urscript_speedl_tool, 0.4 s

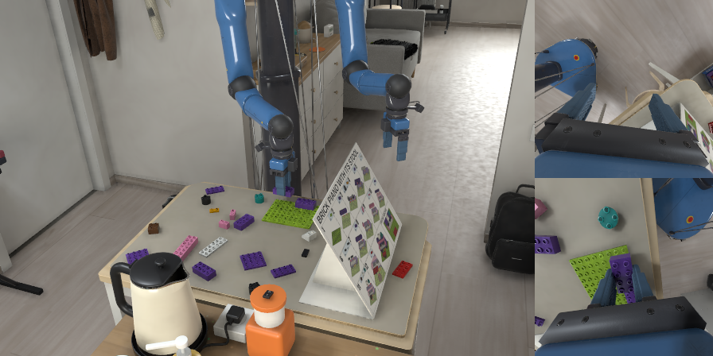R 5 867 1469, 0 100 0, 43 0 90, 30. L 377 783 1544, 0 100 0, 22 0 -97, 94. Base. Camera 938, -3 49 87, 100 6 0

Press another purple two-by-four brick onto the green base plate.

speedl(in_tool([-0.023, 0.001, 0.017, 0.01, 0.01, -0.14]), a=5) # right
rq_move(254) # right
speedl(in_tool([0.000, 0.000, 0.000, 0.00, 0.00, 0.00]), a=5) # left
rq_move(0) # left
set_base([0.000, 0.000, 0.000])
